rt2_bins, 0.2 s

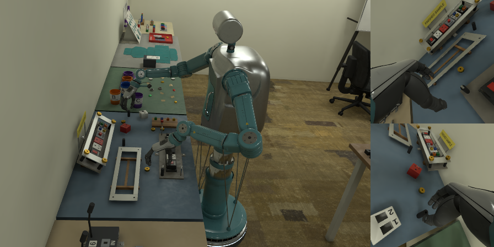R 573 -284 62, 0 0 -100, 70 71 0, 29, tips 15 25 125, 21 68 125, 4 68 125. L 381 359 122, 0 0 -100, -100 1 0, 73, tips 15 -3 124, 21 -91 126, 4 -91 125. Base. Camera 425 1585 1023, -10 -87 -49, -99 6 9

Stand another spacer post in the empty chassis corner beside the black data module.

0 127 128 123 128 128 128 190 128 132 128 128 126 128 128 127 128 128 128 128 128 128 128 62 128 128 128 128 128 128 128 128 128 128 128 128
